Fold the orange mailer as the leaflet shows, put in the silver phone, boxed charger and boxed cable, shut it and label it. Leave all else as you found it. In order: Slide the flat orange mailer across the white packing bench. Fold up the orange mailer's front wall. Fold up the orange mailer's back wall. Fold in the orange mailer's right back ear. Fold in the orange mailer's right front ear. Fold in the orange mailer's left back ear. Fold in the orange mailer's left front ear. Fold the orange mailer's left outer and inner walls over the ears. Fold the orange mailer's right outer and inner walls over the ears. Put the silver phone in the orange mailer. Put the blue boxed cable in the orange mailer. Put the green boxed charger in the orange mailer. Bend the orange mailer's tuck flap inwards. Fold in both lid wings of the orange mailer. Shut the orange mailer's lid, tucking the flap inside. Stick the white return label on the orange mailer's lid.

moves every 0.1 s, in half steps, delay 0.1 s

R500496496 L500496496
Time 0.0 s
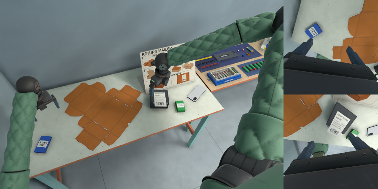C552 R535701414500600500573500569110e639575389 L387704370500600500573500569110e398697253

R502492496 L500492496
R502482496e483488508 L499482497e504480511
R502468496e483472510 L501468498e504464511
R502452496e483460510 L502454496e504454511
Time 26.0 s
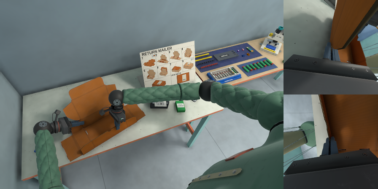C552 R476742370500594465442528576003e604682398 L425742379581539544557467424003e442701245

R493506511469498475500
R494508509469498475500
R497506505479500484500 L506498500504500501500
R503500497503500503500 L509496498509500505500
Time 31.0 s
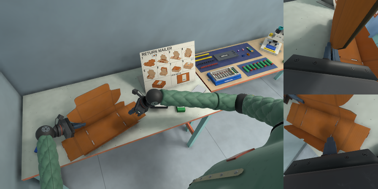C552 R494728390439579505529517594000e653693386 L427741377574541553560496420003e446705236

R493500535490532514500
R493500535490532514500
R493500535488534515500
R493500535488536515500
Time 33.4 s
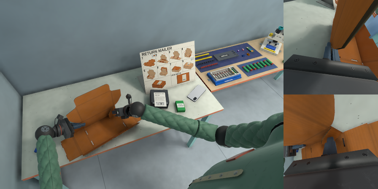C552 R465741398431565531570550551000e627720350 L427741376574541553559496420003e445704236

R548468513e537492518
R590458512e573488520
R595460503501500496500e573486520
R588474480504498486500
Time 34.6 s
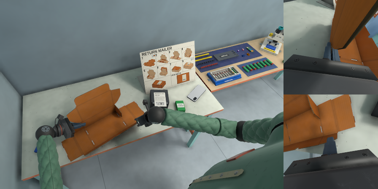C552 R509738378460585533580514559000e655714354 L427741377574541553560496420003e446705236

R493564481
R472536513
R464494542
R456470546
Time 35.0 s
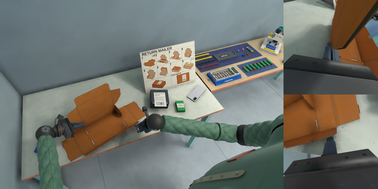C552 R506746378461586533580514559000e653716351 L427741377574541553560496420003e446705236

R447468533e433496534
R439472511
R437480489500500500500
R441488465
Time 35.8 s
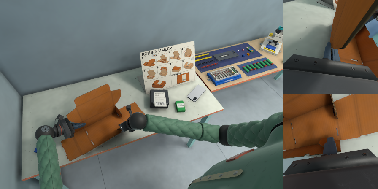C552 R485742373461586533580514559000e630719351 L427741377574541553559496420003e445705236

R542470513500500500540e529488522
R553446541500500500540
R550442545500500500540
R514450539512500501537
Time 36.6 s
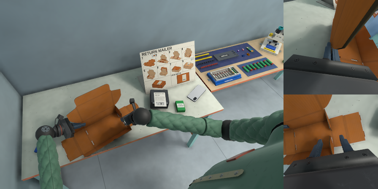C552 R488730385461578548580504560056e633716357 L427741377574541553559496420003e446705236

R500498516
hold
hold
hold
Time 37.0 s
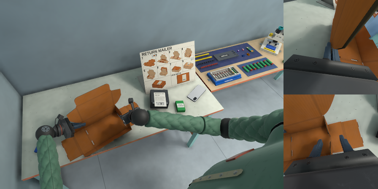C552 R488730388461575553581500559056e633715360 L427741377574541553559496420003e445705236

hold
hold
R501498498 L502498499
hold
hold
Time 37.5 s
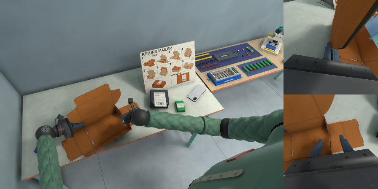C552 R487730388461575553581500559056e632715360 L427741377574541553560496420003e446705236

hold
R502532499502500501500
R501566496
R502580494501498502500e509508482
R501574498e506504487
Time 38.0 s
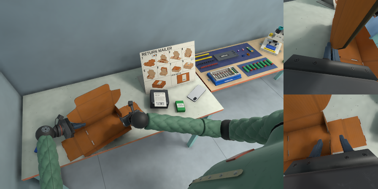C552 R487738388461575554581499559056e633716357 L427741377574541553560496420003e446705236

R494542509e490502497
R485510517e475498508
R479494523e472494513 L502498501
R479496523e470494513
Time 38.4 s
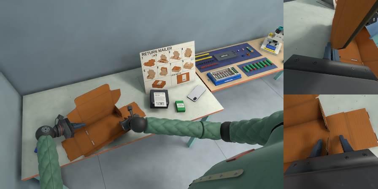C552 R485747390460574554580500560056e632716357 L427741376574541553560496420003e446705236

R479500523e470496513
R477504523
R477508523
R481508518
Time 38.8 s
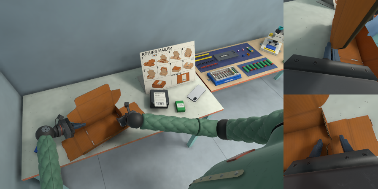C552 R480747394460575553580500560056e628716359 L427741377574541553560496420003e446705236

R489506511502502501460
R497504503504502501460
R502502501503500503460
R502500499501500502463
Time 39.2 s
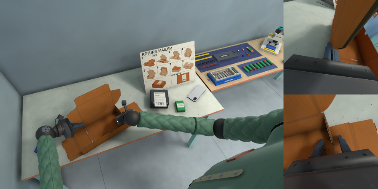C552 R477748397460575553580500560027e625715359 L427741377574541553560496420003e446705236

hold
hold
hold
hold
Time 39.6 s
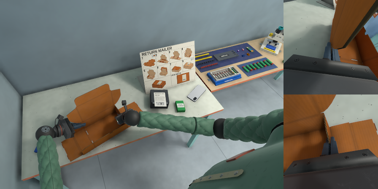C552 R477748397460575553580500560003e625715359 L427741377574541553560496420003e446705236

L502496501501500502523
hold
hold
hold
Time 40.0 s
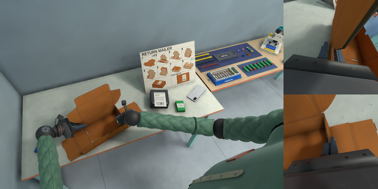C552 R477748397461575553580500560003e625715359 L427741377574541553560497420026e446705236

R502502499
L502496499
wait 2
L469478475
L436460452
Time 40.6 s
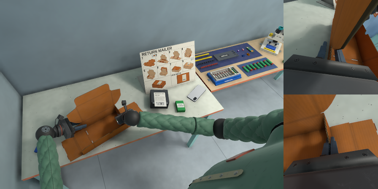C552 R477748397460575553580500560003e625715359 L427741376574541553559497420026e446705236

L428456445
L444464456498496499500
L463474469490486499500
L479484480481476501500
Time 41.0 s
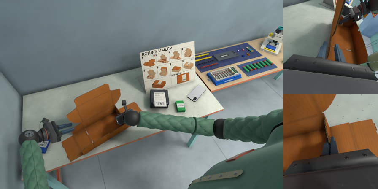C552 R477748397460575553580500560003e625715359 L412733365572542556563494423026e439700227

L490490483477470502500
L490490483477468502500
L492490483479468503500
L492492483479468503500e489486464
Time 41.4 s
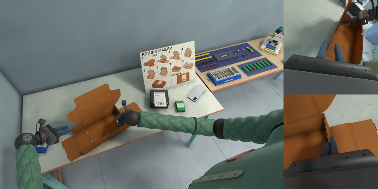C552 R477748397460575553580500560003e625715359 L409731362559552562578485439026e438699219

L496494484477468500500
L495492486477468502500
L499494489479470503500
L499494489479470503500
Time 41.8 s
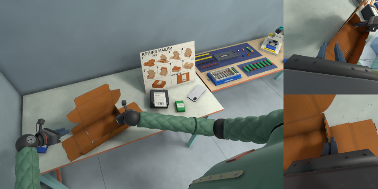C552 R477748397460575553580500560003e625715359 L408731359543564564590477462026e436696210

L503496490477468502500
L505494491479468501474
L508494494486468496500
L510496494494466492500
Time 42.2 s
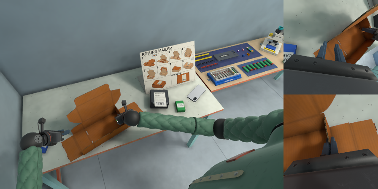C552 R477748397460575553580500560003e625715359 L408730357528574562596474488026e435693205

L512496495501464490500
L513496497505464489500
L516496500507464489500
L518498501507464489500
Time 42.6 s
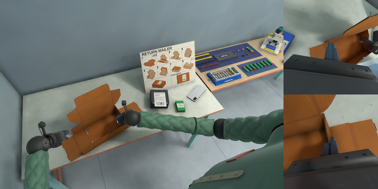C552 R477748397460575553580500560003e625715359 L410730357516571568593466513000e440697200

L522496502507464489500
L522498502506464487500
L522498504508464488500e567550512
L517500507507464489500
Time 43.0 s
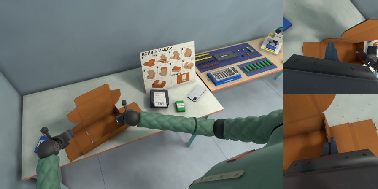C552 R477748397460575553580500560003e625715359 L414730357503567574583457535000e451704198

L511504513505466491500
L498504522504472493500
L477516546503484495500
L461526568
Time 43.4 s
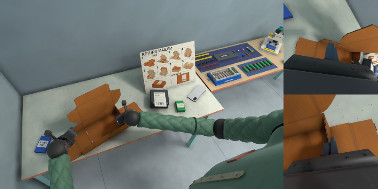C552 R477748397460575553580500560003e624715359 L414731361491565576570450551000e465714202

L475542576
L504552563
L526534511
L538508460
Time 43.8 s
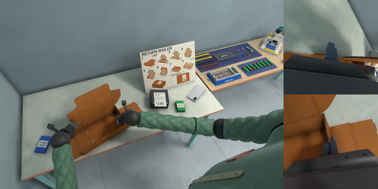C552 R477748397460575553580500560003e625715359 L411741375491564576570450551000e465716217

L552496446
L563494459
L572496480
L574496503
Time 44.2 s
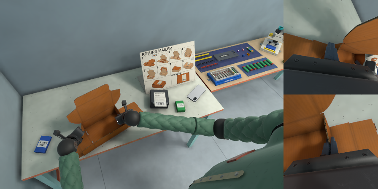C552 R477748397460575553580500560003e625715359 L422741366491564576570450551000e471718207

L569496529
L560496547
L538496560500500500500
L517494559
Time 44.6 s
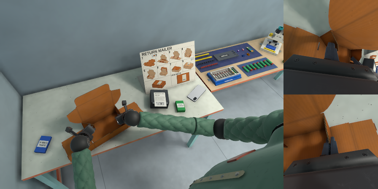C552 R477748397460575553580500560003e625715359 L435741374490564576570450551000e480723214

L490480506
L469462444
L465458414496502501500
L475462415490504499500
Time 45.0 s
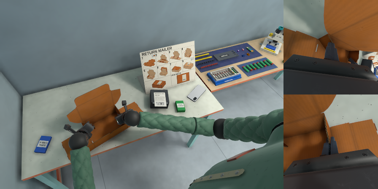C552 R477748397460575553580500560003e624715359 L431736370490565576570450552000e478721212

L496476424478508498500
L512488431468512497500
L521494437464512496500
L521494435462512496500e450472493
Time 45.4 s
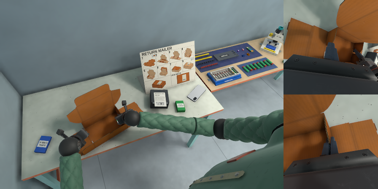C552 R477748397460575553580500560003e625715359 L431732354496577563573459555000e468715201

L523494436462514496500
L522494433464514496500
L527504431468512496500
L533520432476508498500
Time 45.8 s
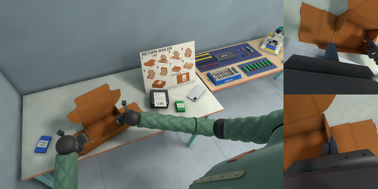C552 R477748397460575553580500560003e625715359 L436732338504592539577473557000e457708196

L537546454488504499500
L536560483
L505544518498500499500
L471514546
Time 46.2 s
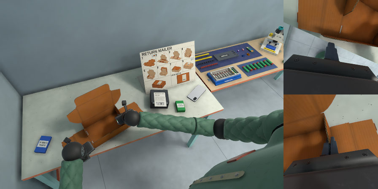C552 R477748397460575553580500560003e625715359 L442742332505594534578475557000e459708191

L466502565
L481500570
L504498569
L528498566
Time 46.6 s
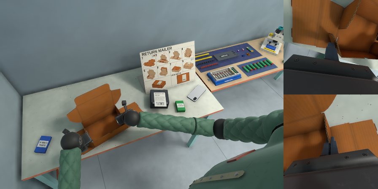C552 R477748397461575553581500559003e624715359 L436743346505594533578476558000e457710204

L550496551
L565494534
L572496509
L567498489501500502500
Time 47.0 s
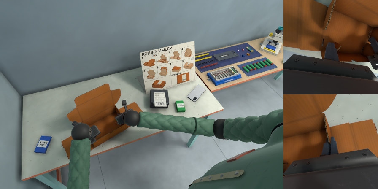C552 R477748397460575553580500559003e625715359 L447743356505594533578476558000e460713214

L513482481507498514500
L457466482510496525500
R502502501504502501500 L428456483513494530500
L429456485513494530500
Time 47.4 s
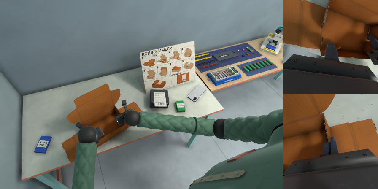C552 R477748397460575553580500560003e625715359 L446738353492592538580483558000e461714210

L459472491507498519500
R504502501 L488486497502500507500
L500496500
hold
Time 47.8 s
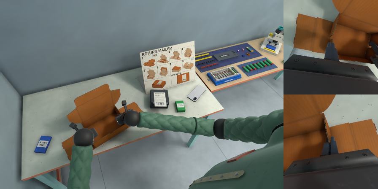C552 R477748397460575553580500560003e625715359 L438734351481589542580489559000e458711205

hold
hold
hold
hold
R502502501498500506500 L499496456504498507524
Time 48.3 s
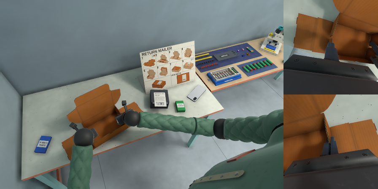C552 R477748397460575553580500560003e625715359 L438734351481589542580489559000e458711205

R504502501495500509500 L497494412508498515500
R504502501495500511500 L496492391510498517500
R504502501494500513500 L495496397510498517500
R504502501494500513500 L485518419510498517500
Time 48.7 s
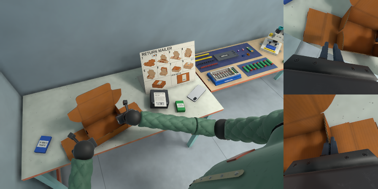C552 R477748397457575551580505560003e626716358 L437733336474585546580493559024e460707187

R506502502495500511500 L472546441510500517500
R504502501496500507500 L462566463510500517500
L456572480508498515500
L448554515506498510500
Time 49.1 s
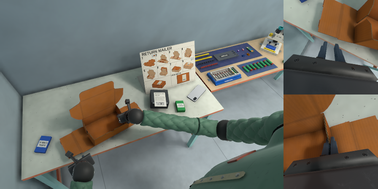C552 R478748397453574548580513559003e629716358 L431742323463577552580498559024e465702169

L445524543505498503524
R502502501504500499500 L459478528511500490500
R502502501508500494500e488496507 L482444499516500479500
R501502498508500492500 L506426500519500476500
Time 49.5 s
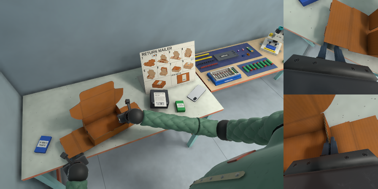C552 R478748397454574549580511559003e628716358 L420746327464574557580493560034e462701170

R501502498508500492500 L522426525519500476515
R501502498511500490500 L537436547516500477500
R501504498509498490500 L547454558516500479500
R501504498508498492500 L554468562516500479500
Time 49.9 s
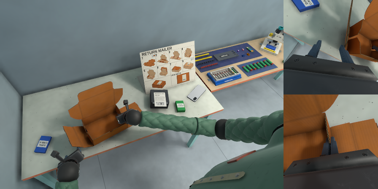C552 R477748397459574552581503559003e625715359 L425733333476571566577472558060e461702174

L555478565516500479500
L555496566515500481500
R502504499502498501500 L554512568513502483500
L549528565504504486500
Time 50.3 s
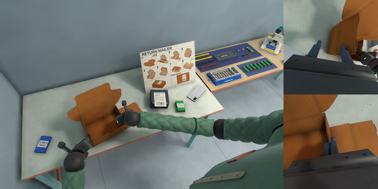C552 R477748397461574554581500559003e624715359 L435730345485567573572457555059e465708182

L541538565494506492493
L518534550484504506500
L496522532476504518484
L487518525473504522500
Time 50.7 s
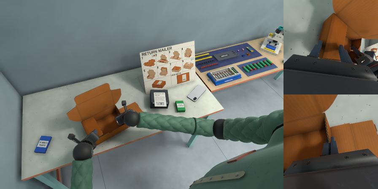C552 R477748397462574555581499558003e624715359 L441736357490570571571456554053e467713195

L485518525473504522492
L484522523475502524500
L484526521479502525490
L482532520481500526500
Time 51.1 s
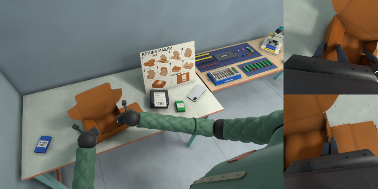C552 R478748398462575555582499557003e624715359 L438740362478580556578480559039e462713207

L482536520483500524500
L488528515490500514503
L497514505
hold
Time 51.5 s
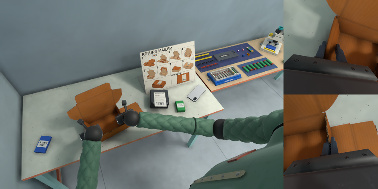C552 R478748398462575555582499558003e624715359 L434746365465582546580500560032e461714215

L499500498500500500497
hold
hold
R502498501500500500500 L504496501500500500500
